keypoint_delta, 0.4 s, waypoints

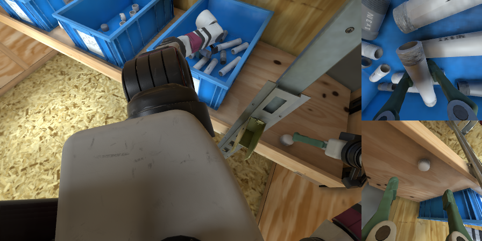R 436 464 150, 7 84 54, -98 -4 19, 100. L 108 564 678, 3 95 32, -59 28 -76, 26. Camera 600, 0 90 43, 100 0 0

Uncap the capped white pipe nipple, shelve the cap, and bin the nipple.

R500500500 L500500500490505487510496513
